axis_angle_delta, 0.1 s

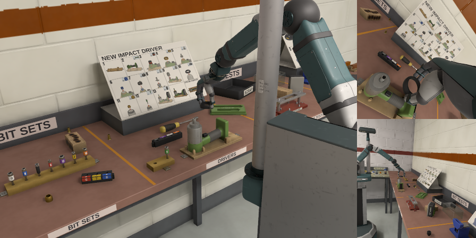R 207 613 195, 3 -1 -100, 21 98 0, 51, tips 15 11 124, 21 77 126, 4 76 125. Base. Camera -758 -259 690, 62 67 -40, 72 -69 -4

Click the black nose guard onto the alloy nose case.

position: -4.5 0.0 0.3; rotation: -0.09 -0.08 0.99 4.0; gripper: 3.6; thumb: 0.0 0.5 0.0; index: 0.0 -0.2 0.0; middle: 0.0 -0.2 -0.1
base: 0.0 0.0 0.0
